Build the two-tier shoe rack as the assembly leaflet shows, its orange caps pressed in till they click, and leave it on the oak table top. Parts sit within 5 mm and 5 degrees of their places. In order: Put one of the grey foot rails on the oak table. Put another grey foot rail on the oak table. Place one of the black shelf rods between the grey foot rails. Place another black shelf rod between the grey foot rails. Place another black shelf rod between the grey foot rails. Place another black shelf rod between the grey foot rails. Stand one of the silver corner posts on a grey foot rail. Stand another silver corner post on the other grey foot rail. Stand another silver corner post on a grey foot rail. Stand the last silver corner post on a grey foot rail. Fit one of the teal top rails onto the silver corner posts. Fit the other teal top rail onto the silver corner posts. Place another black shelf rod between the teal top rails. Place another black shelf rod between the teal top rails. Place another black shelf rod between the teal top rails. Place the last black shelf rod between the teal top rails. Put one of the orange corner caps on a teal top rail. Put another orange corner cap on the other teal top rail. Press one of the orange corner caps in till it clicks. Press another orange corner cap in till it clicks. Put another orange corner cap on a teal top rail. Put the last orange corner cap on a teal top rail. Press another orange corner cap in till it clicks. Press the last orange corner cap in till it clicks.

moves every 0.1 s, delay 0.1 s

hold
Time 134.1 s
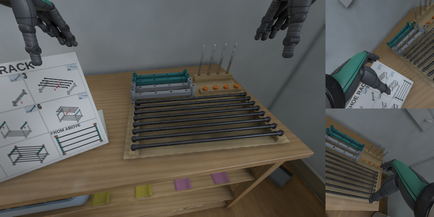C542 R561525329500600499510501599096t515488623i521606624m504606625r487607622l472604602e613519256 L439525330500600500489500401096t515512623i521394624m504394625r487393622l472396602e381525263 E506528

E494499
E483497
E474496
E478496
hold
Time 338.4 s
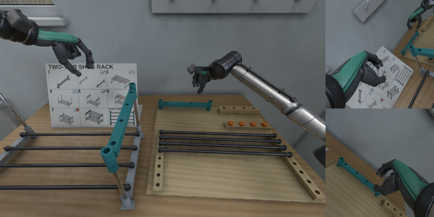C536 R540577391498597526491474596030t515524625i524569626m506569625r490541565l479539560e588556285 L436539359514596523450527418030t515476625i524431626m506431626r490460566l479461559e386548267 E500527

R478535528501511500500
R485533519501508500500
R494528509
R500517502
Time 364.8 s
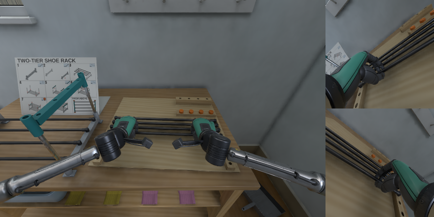C536 R535608348503591541505459591007t515535624i524557626m506557625r490540562l479539556e607569263 L470607352502591542495542410007t515465624i523443625m506443625r490460563l479461557e395575263 E500527

R500482500r500500497l500500498 L500482500r500500497l500500498
R500477500e503490504 L499477500r500500497l500500498
R500475500r500501497l500500498e503489505 L499475500
R500467500e503488505 L499467500r500499497l500499498e497487508
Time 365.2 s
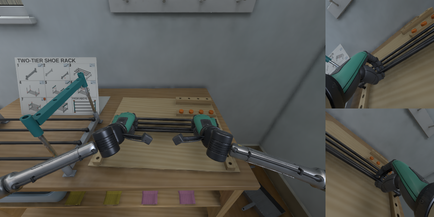C536 R535602348503591541505459591007t515535624i524557626m506557625r490540560l479540554e607567264 L470601352502590542495543410007t515465624i523443625m506443625r490460560l479461554e394573264 E500527

R500458501500499500500e502486506 L499459499500499500500e497484510
R500451501r499501499l500501499e502483507 L499451499
R499449501500499500500e500482509 L499448498500499500500r500499499l500499499
R499447501e499482510 L498446498499498500500
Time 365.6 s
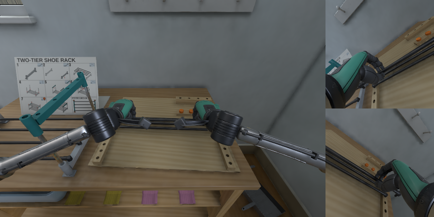C536 R534583349502591541504459591007t515535624i524557626m506557625r490541557l479541552e608559267 L470582352502590543495543410007t515465624i523443625m506443625r490459557l478459552e394565268 E500527

R499447501500499500500r500501499l500501499e498482511 L498447498
R499446501500499500500e496480512 L498447499500499500500t501484495m500508497r500498499l500499499
R500446502500498500500 L498447499500499500500
R499447501 L498447499500498500500
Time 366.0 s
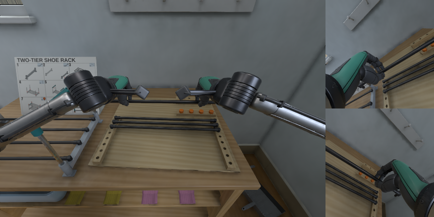C536 R534561349502591541502459591007t515535624i524557626m506557625r490542556l478542551e607551272 L469560351501591542497542409007t515465624i523443625m506443625r490457556l478458551e396558275 E500527

R500450501500499500500 L499450498
R500458501 L499458499
R500469501 L499468499500499500500
R500483500 L499483500
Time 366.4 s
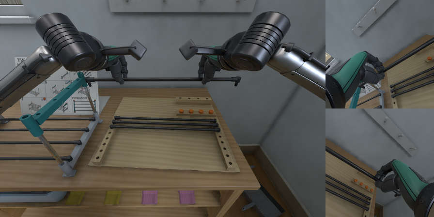C536 R534542350501591541501459591007t515535624i524557626m506557625r490542556l478542551e603545277 L469541351501591542498542409007t515465624i523443625m507443626r490457556l478458551e400551280 E500527

L499494500
hold
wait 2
Rt500517494i498489496r500501499
B499504500
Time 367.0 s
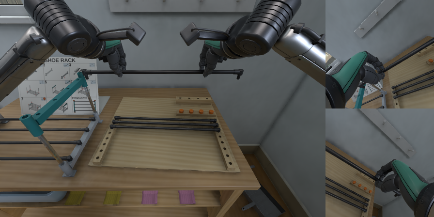C536 R533539350501591541501459591007t515535624i524557626m506557625r490542556l478542551e603544277 L468538351501591542499542409007t515465624i523443625m507443626r490457556l478458551e400550281 E500527

B498510500
B496516500
B495521500
B494526500
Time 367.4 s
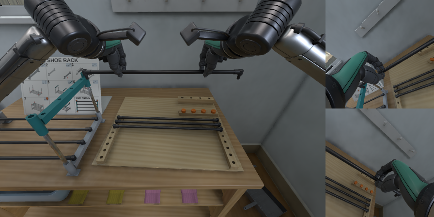C536 R533539350501591541501459591007t515535624i525557626m506557625r490543556l478542551e603544277 L468538351500591542499542409007t515465624i523443625m507443626r490457556l478458551e400550281 E500527

B493531500
B492536501
B491540501
B490544500
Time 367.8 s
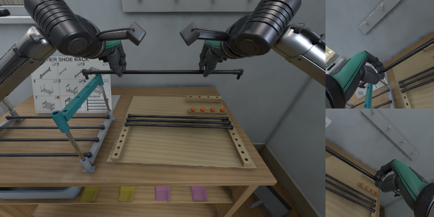C536 R533539350501591541501459591007t515535624i525557626m506557625r490543556l478542551e605544277 L468538351500591542499542409007t515465624i523443625m507443626r490457556l478458551e402550281 E500527

B489547500
B489551500
B488553501
B487556500
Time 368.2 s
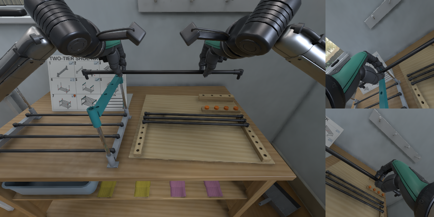C536 R533539350501591541501459591007t515535624i525557626m506557625r490543556l478542551e605544278 L468538351500591542499542409007t515465624i523443625m507443626r490457556l478458551e403550281 E500527

B487558501
L499500499 B487560500
B486560501
B486561500
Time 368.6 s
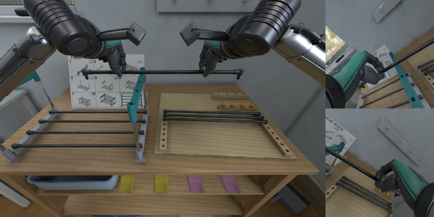C536 R533539350501591541501459591007t515535624i525557626m506557625r490543556l478542551e606544278 L468538351501591542499542409007t515465624i523443625m507443626r490457556l478458551e403550281 E500527

B486561501
B486560500
B486559501
B487558500
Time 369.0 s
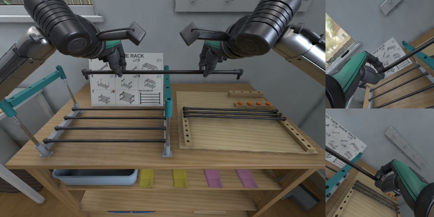C536 R533539350501591541501459591007t515535624i525557626m506557625r490543556l478542551e606544278 L468538351501591542499542409007t515465624i523443625m507443626r490457556l478458551e404550281 E500527

B488556500
B488553500
R501501500500499500500 B488551501
B489548501
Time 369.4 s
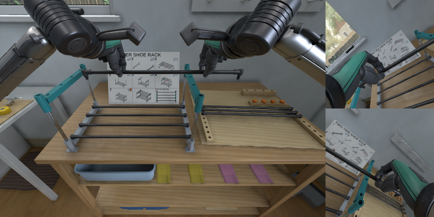C536 R533539350501591541501459591007t515535624i525557626m506557625r490543556l478542551e606544277 L468538350501591542499542409007t515465624i523443625m507443626r490457556l478458551e403550281 E500527

B490544500
Lt501483494i499507497m499508495 B491539500
B492535500
B493531501
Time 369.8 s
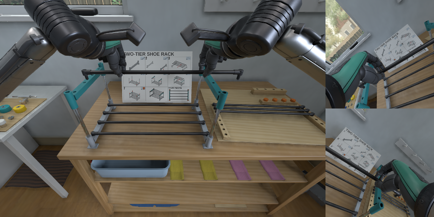C536 R533539350501591541500459591007t515535624i525557626m506557625r490543556l478542551e606544277 L468538351501591542499542409007t515465624i524443625m506443625r490457556l478458551e403550281 E500527

B494526500
B496521500
B497516500
R503500501 B498510500
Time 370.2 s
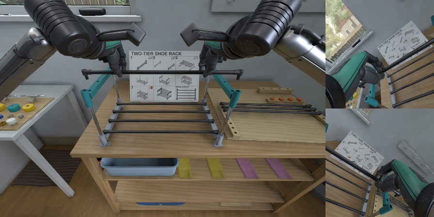C536 R533539350501591542500458591007t515535624i525557626m506557625r490543556l478542551e605544277 L468538351501591542499542409007t515465624i524443625m506443625r490457556l478458551e402550281 E500527

B499504500
hold
Ri497488496m500493497
hold
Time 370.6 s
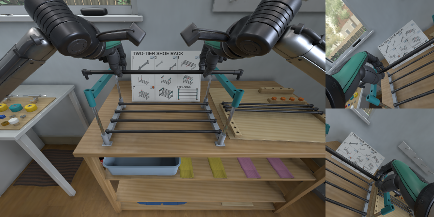C536 R533539350500591541500459591007t515535624i524557626m506557625r490543556l478542551e603544277 L468538351501591542499542409007t515465624i524443625m506443625r490457556l478458551e400550281 E500527

hold
R500508500499500500500 L500509500499500500500
R502517500498501500500 L502518501498501500500
R502520500 L502521502
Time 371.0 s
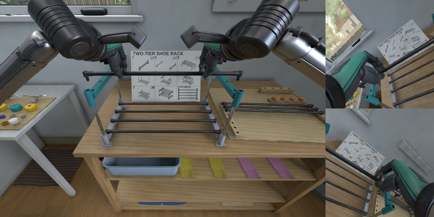C536 R534541350500591541500459591007t515535624i524557626m506557625r490543556l478542551e604545277 L469541351501591541499541409007t515465624i524443625m506443625r490457556l478458551e400551281 E500527

R501516500 L501515501
R500509500 L500509500
hold
hold
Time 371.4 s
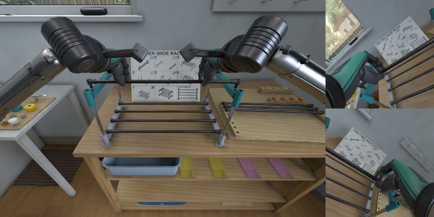C536 R534547350501592540501460592007t515535624i524557626m506557625r490543556l478542551e604548275 L469547351501591540498540409007t515465624i524443625m506443625r490457556l478458551e399554279 E500527

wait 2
R500502500 L500502500
R500505499 L500504499
R501506499 L500505499
R501505500 L500504499m500508497
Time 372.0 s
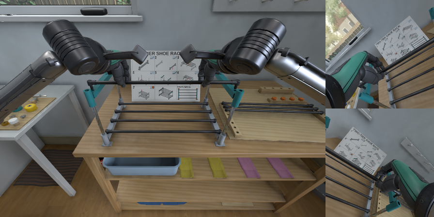C536 R534548350501592540501460592007t515535624i524557626m506557625r490543556l478542551e605548275 L469548351501591540498540409007t515465624i524443625m506443625r490457556l478458551e399555279 E500527

R500505500 L500504500
R500504500 L500504500
hold
hold
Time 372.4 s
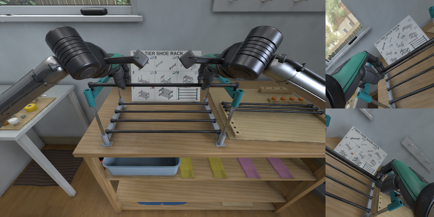C536 R534550350501592540501460592007t515535624i524557626m506557625r490543556l478542551e605549274 L469549351501591540498540409007t515465624i524443625m507443625r490457556l478458551e399556278 E500527

R500500499
hold
hold
R500499500500499500500
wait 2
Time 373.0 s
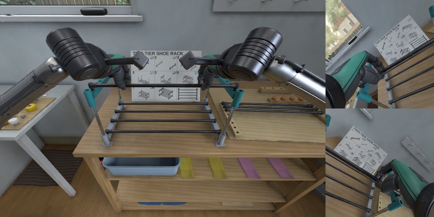C536 R534551350501592540501460592007t515535624i524557626m506557625r490543556l478542551e605549274 L469550351501591540498540409007t515465624i524443625m507443625r490457556l478458551e399556278 E500527

R500505499501500500500t501513496i498491497m500495498 L500505499501500500500t501487496i499506498m499506497
R500509499502500500500t500504499i499497499m500498499 L500509499502500500500t500496499i500502499m500502499
R500508499t500499500i500501500m500501500 L500507499t500501500i500499500m500499500
Rt500499500 Lt500501500i500499500m500499500
